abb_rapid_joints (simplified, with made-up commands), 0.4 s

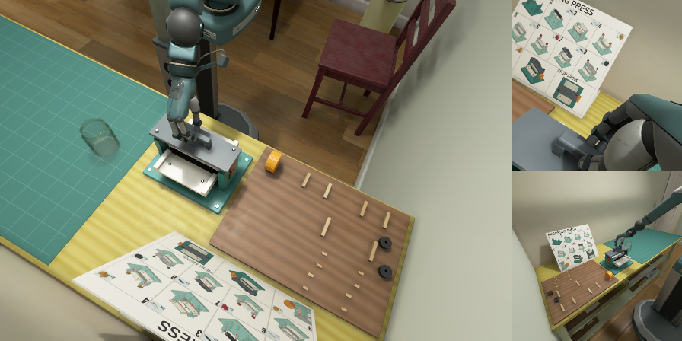R joints 68 15 121 2 27, 285 -485 183, 30 -2 -95, 1 -100 3, 11, tips 15 34 124, 21 60 125, 5 60 125. Torso joints 694. Base. Camera 566 -799 790, -14 44 -89, 88 47 9
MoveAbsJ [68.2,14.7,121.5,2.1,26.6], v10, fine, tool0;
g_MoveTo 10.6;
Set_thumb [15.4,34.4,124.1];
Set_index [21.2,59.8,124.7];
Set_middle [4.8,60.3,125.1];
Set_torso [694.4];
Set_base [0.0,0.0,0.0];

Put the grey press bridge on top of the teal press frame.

MoveAbsJ [68.1,16.1,122.0,0.1,26.7], v40, fine, tool0;
g_MoveTo 0.0;
Set_thumb [18.3,63.5,111.2];
Set_index [20.2,42.3,116.9];
Set_middle [4.9,48.6,119.4];
Set_base [-0.1,0.0,0.0];
